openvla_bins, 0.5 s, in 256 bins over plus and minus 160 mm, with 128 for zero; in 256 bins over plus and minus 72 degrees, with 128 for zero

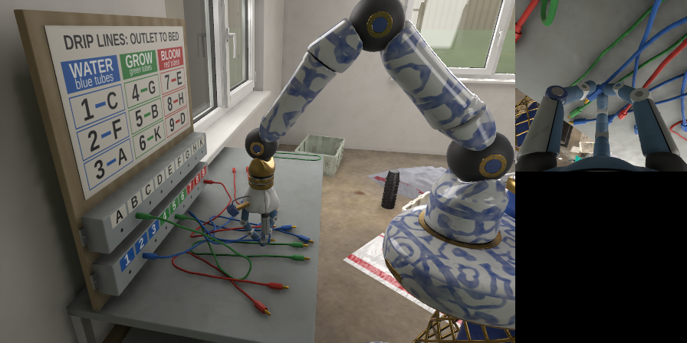R 9 168 840, 0 92 40, -23 -39 89, 8, tips 0 -17 146, 9 7 144, -6 6 143. Base. Camera 529, 0 -92 -40

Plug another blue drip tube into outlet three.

127 113 121 128 126 127 0 128 131 127 125 127 126 131 127 126 128 128 128
